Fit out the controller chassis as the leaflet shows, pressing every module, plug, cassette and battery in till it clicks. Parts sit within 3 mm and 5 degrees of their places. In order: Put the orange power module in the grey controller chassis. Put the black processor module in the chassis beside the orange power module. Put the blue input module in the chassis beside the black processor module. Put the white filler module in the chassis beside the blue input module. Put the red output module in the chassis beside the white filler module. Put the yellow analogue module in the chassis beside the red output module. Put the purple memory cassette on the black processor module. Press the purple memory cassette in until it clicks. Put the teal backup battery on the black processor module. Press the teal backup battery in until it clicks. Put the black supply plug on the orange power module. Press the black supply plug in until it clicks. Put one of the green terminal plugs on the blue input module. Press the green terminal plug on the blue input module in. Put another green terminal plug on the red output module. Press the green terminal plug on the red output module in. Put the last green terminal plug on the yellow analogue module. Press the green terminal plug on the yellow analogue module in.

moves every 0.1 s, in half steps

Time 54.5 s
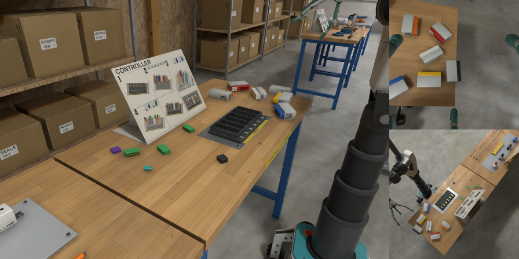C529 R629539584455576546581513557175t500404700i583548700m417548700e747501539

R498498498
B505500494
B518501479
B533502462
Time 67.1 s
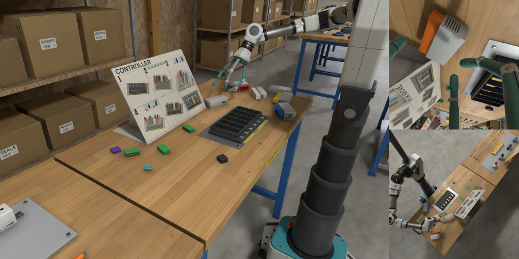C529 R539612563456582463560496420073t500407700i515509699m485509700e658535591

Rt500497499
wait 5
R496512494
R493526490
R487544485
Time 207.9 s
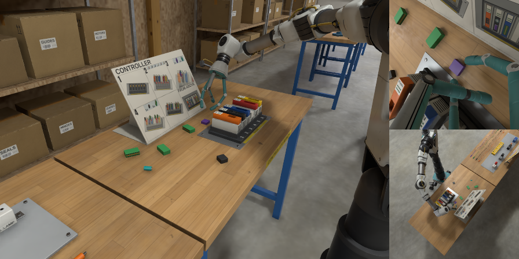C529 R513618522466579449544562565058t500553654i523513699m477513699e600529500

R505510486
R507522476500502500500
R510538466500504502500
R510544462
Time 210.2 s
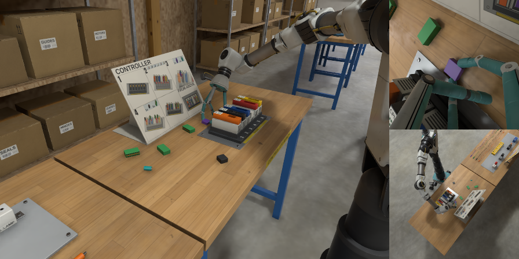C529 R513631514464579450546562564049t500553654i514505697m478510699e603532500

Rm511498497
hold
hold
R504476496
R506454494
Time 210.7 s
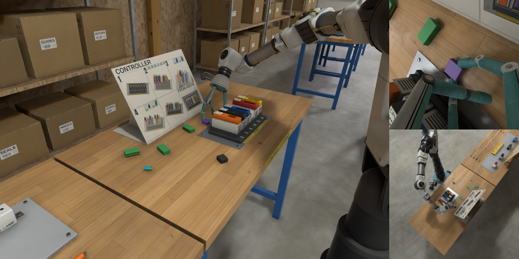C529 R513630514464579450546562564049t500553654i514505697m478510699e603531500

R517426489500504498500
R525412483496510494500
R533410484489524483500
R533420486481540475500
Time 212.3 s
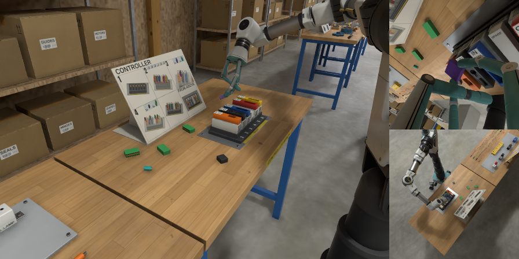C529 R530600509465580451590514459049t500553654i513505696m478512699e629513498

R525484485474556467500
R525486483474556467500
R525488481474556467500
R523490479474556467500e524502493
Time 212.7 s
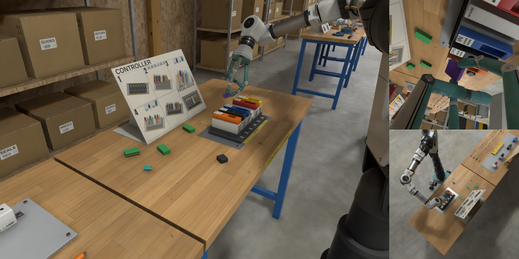C529 R534597507464579451571489431049t500553654i513505696m478512699e633510497

R523492479474556467500
R523492479472556467500
R523494477472556465500
R521496475472556467500
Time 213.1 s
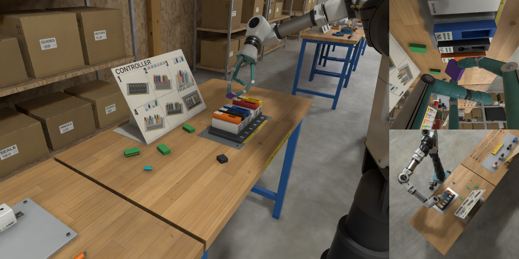C529 R538597504464579450540465415049t500553654i513505696m478512699e638509495

R521498473472556467500
R521500473472556467500
R522502471470556466500e518494493
R520504471470554466500e518496493
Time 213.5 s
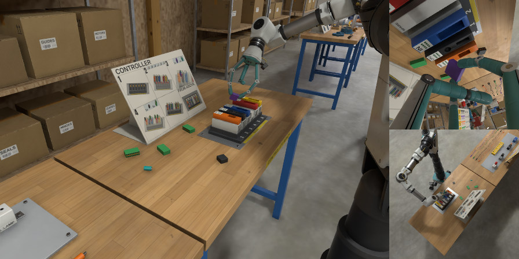C529 R542597500462578449502446416049t500553654i513505696m478512699e642506494

R520508469470552468500e516492493
R520514469472550468500
R520522471475544475500
R517528475481534479500
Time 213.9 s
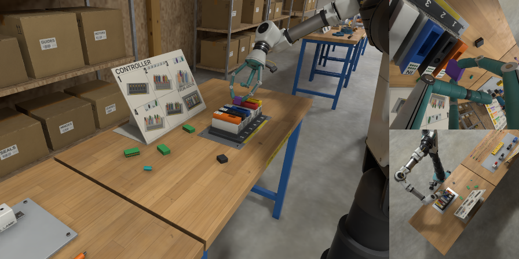C529 R544599495461576448467435431049t500553654i513505696m478512699e644504493

R515532483489520487500
R511530489
R504520494
hold
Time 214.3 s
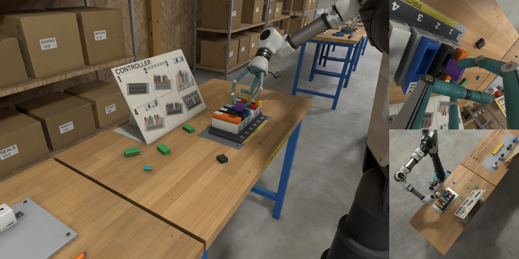C529 R546605493460575447458434438049t500553654i513505696m478512699e644504493

hold
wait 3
R498496496
hold
hold
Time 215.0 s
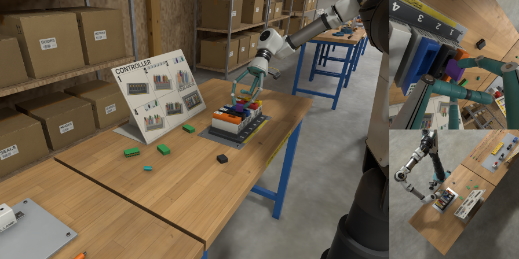C529 R546605493460575448458434438049t500553654i513505696m478512699e644504493

hold
R498502496500504498500
R498506494500508494500
R498510494500508494500
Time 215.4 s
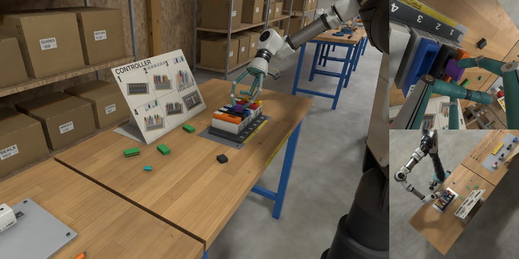C529 R546606492460576449455435439049t500553654i513505696m478512699e644504493

R500508496
R502506494
R502504492498500500500
R502504494490500501500
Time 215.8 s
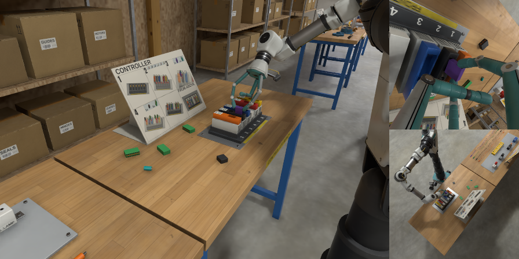C529 R546607492460576448454435440049t500553654i513505696m478512699e643504493

R502506502480500505500
R504510508472500507500
R501512510470500506500
R502514506478500505500
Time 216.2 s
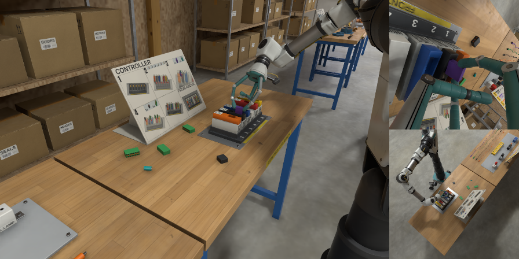C529 R546608493458565437456425451050t500553654i514506696m479514699e639508495

R500514502
R500512498
R500514496
hold
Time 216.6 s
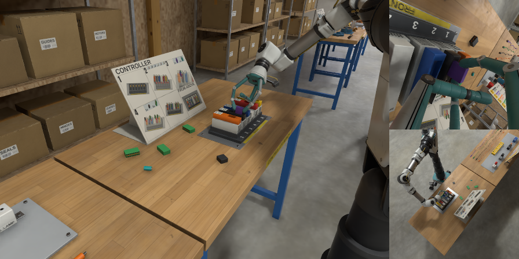C529 R546610493457563435457423454051t500553654i516507697m480513699e637510496

hold
hold
hold
R498494498
R498486498
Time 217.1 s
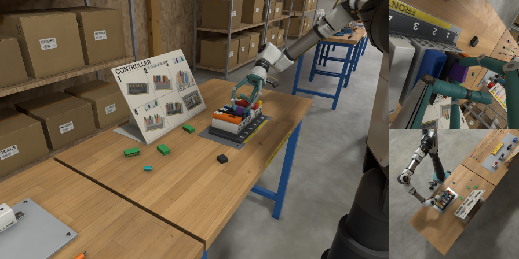C529 R546611493457563435457423453051t500553654i517507697m480514699e637510496

R498480498
R498478498
R500476498
R500478498
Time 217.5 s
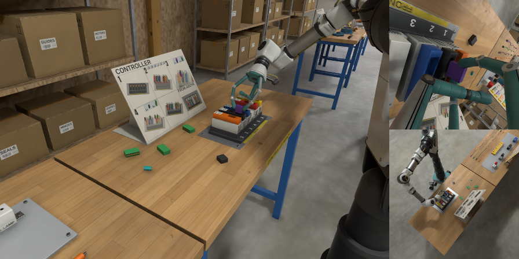C529 R546608493457563435456423453050t500553654i515506696m478512699e638509496

R502482498
hold
hold
R500498496
hold
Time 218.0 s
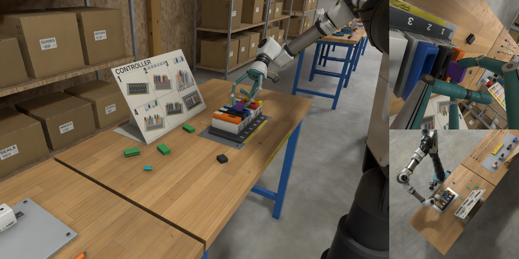C529 R546606493457563435456423453050t500553654i515506696m478512699e639509495

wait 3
R502498496
hold
hold
R502500496504502494500
R502502494509504490500
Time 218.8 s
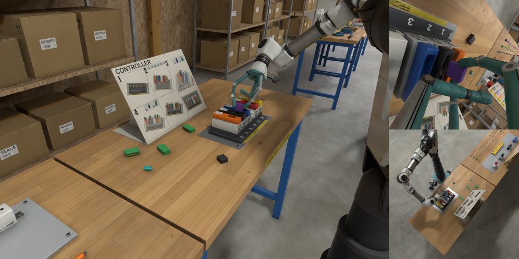C529 R546606493458564436456424453050t500553654i515506696m478512699e639509495

R500502492513506487500
R500504492513506487500
R500504492511504491500
R500506494
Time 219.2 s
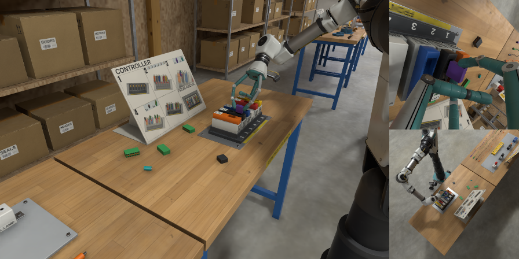C529 R546608492461571442449430450050t500553654i515506696m478512699e640506494

R502504494
R502502492498500500500
R502504496488500503500
R502508500478500505500
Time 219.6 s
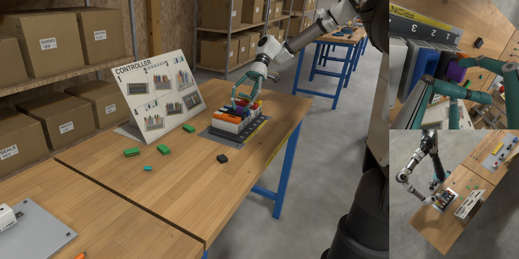C529 R547609491461571441449430450050t500553654i514506696m478512699e640507495

R504512506472500507500
R504514506472500507500
R502512504480500505500
R502512500
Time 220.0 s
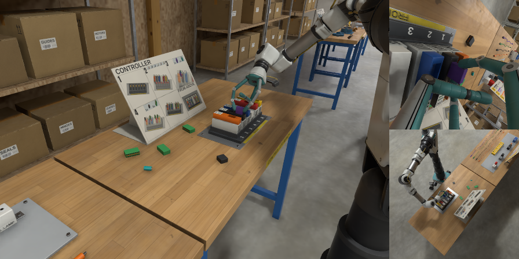C529 R547610492458559431451421462050t500553654i514506696m478512700e634512497

R500510498
R502510498
hold
R500504496
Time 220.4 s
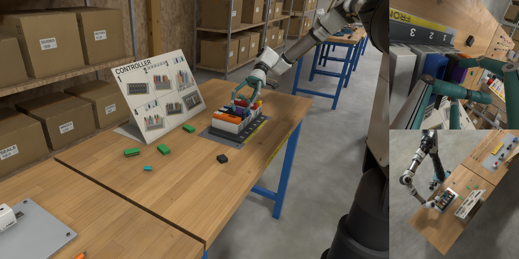C529 R547612493458557430452420464051t500553654i514507697m478514699e633513497

Rm507496498
hold
Rm506495498
Ri506503499m495503500
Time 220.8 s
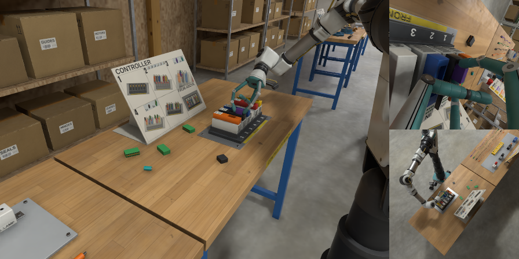C529 R547612493458557430452420464051t500553654i515507697m479515699e633513497

Ri504502498m493504500
Ri504502498m492504500
Ri507504500m492503501
Ri509505501m495501501
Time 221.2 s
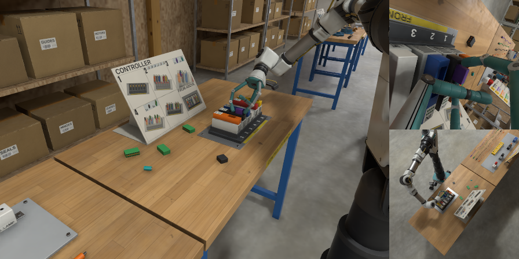C529 R547613492458558430452421464061t500553654i520510695m471519699e632513497

Ri508505502m501499501
Ri503503502m504497500
Ri500501502
Ri500501502m504496499
Rm506494498
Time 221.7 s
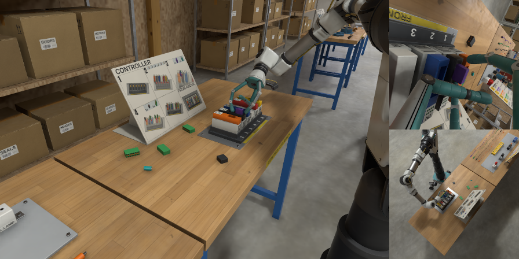C529 R547612492458558430452421464066t500553654i527515698m471518700e632513497

Rm508492498
Rm509492498
Rm509492498
Rm509492498
R504494496
R504474496502500498500
R502452494508498496500
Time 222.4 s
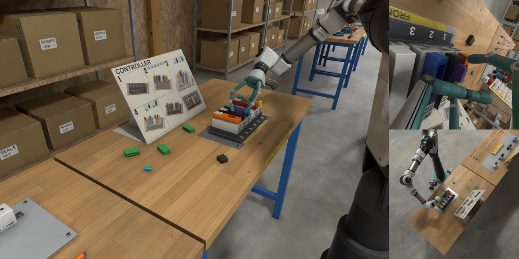C529 R546611492458558430451421463061t500553654i528516699m477512699e633513497

R498440492525496489500m503498499e541476486
R495444488541494482500m496506501e545470482
R493456486555492475500m492510502e537468484
R493466486562490471500m493506502e521466489
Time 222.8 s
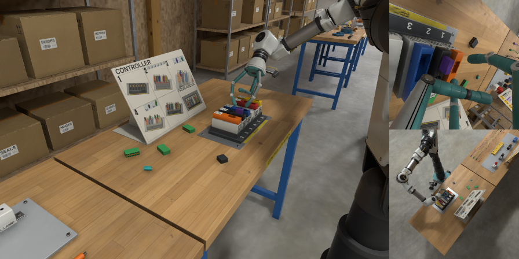C529 R546604492466574442446434447063t500553654i528516699m476515699e641507494

R491472486566488469500i500500501m497501501
R489478485566488467500m500498500
R489484487564488467500i499500501
R489490487560488469500
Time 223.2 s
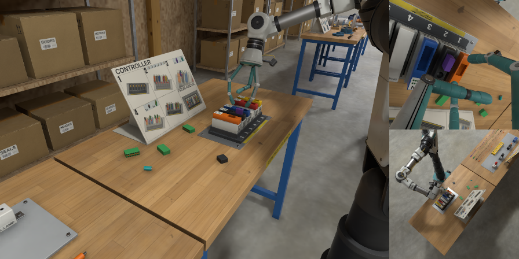C529 R546601491485595473442470424065t500553654i528516700m473516700e640503494

R490498491549490475500
R492504494539492480500
R496504496523496487500
hold
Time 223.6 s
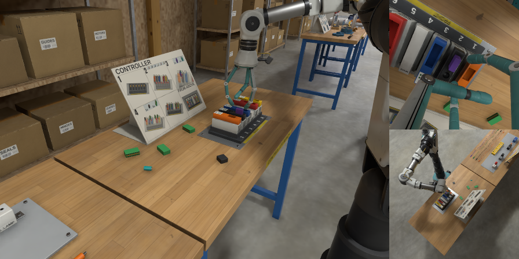C529 R545602492498600497444497417065t500553654i527516700m473516700e632507497

hold
hold
Ri493496500m507496500
Ri495497501m505497501
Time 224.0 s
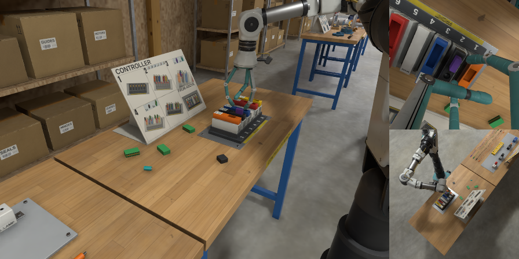C529 R545602492499600498444498417060t500553654i524514700m476514700e632507497

Ri495497501m505497501
Ri494496500m506497500
Ri493496500m507496500
Ri493496499m507496499
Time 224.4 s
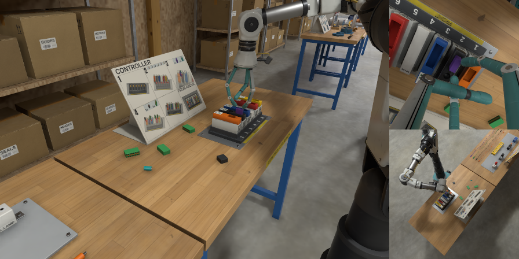C529 R545602492499600498444498417048t500553654i516509700m483510700e632507497

Ri493496499m507496499
Ri494497499m506496499
Rm505497500
Ri498499500
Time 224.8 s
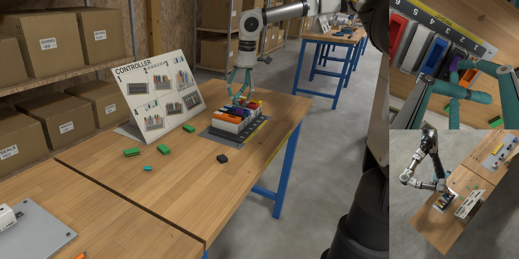C529 R545602492499600498444498417038t500553654i510506699m490506700e632507497

hold
hold
R502502500502500500500
R500508500
R500512500
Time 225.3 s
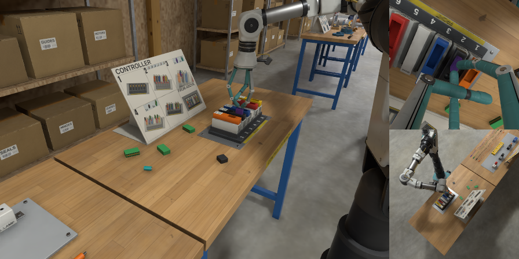C529 R545603492499600499444499417037t500553654i509506699m491505700e631507497

R500514498
R502512498
R502512498
R502514498
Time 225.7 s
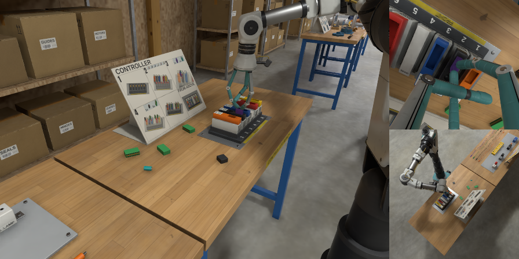C529 R545605492499600499444499417037t500553654i510505699m491505699e631508498

R502520498m499502500
R502524498
R504526500
R504526500
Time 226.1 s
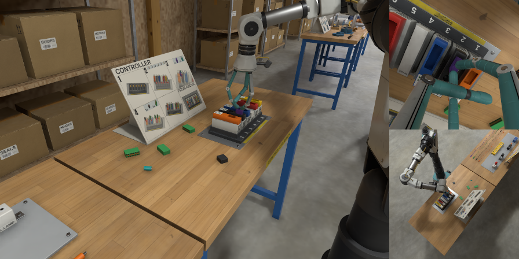C529 R545606492499600499444498417036t500553654i509504697m490504697e631508498

R504522502
R502510502
R502494502
R502478502
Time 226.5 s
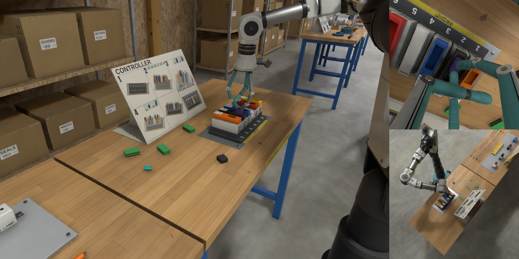C529 R545605492499600499444499417038t500553654i509506699m490506699e631508498

R502466500
R502466496
R500478494
hold
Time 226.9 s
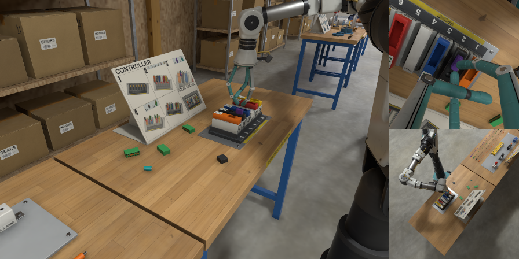C529 R545601493499600499444499417038t500553654i509506699m490507699e632507497

hold
hold
R491486488
R475476475500498500500
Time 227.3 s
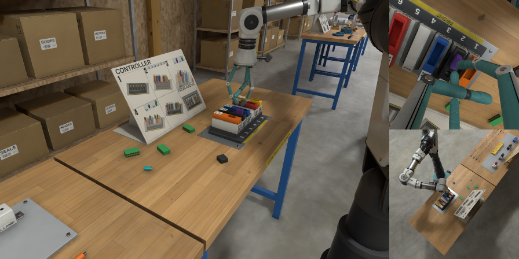C529 R544600492499600499444499417038t500553654i509506699m490507699e632507497

R454476458502488502500
R437486443502478506500
R427496434503462514500
R425502432505448520500
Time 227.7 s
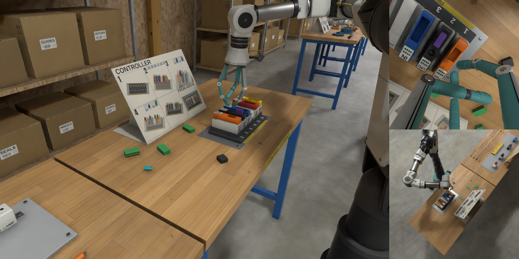C529 R533598483495600500457498410038t500553654i509506699m490507699e624512500

R429506434507440522500
R433508436509436524500
R437510439511436525500
R439512441513434525500
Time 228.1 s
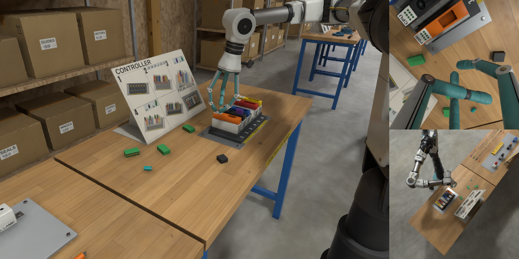C529 R520600473481598501494499400038t500553654i509506699m490507699e618517501

R443514443517436525500
R443514445519436525500
R445514445521436523500
R445514447523436523500
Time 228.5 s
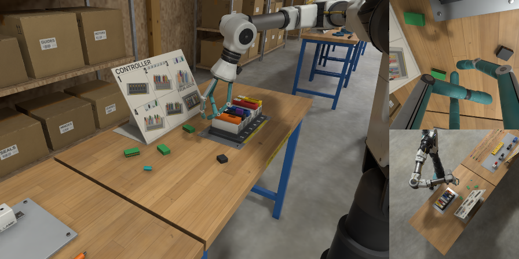C529 R509603463467594501532512406038t500553654i509506699m490507699e613521501

R445516447525438523500
R445518447527440523500e472520501
R445518445529440524500e466520498
R445518447531442524500
